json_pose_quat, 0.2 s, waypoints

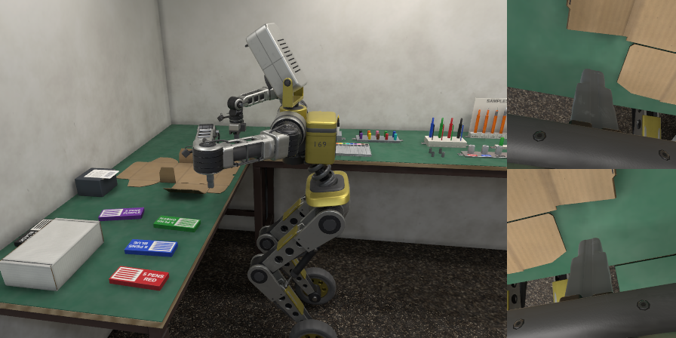R 331 -293 819, 0 1 -100, -2 -100 -2, 0. L 338 159 818, 0 -2 -100, -2 -100 2, 0. Base. Camera -62 1448 1432, 16 -91 -38, -99 -17 -3
{"right": {"position": [0.331, -0.293, 0.819], "rotation": [0.008, -1.000, 0.011, -0.002], "gripper": 0.000}, "left": {"position": [0.338, 0.159, 0.818], "rotation": [0.009, 1.000, -0.009, 0.002], "gripper": 0.000}, "base": [0.000, 0.000, 0.000]}

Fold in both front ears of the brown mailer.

{"right": {"position": [0.327, -0.275, 0.804], "rotation": [0.001, -1.000, 0.011, 0.000]}, "left": {"position": [0.336, 0.141, 0.803], "rotation": [0.000, 1.000, -0.009, 0.001], "gripper": 0.001}}
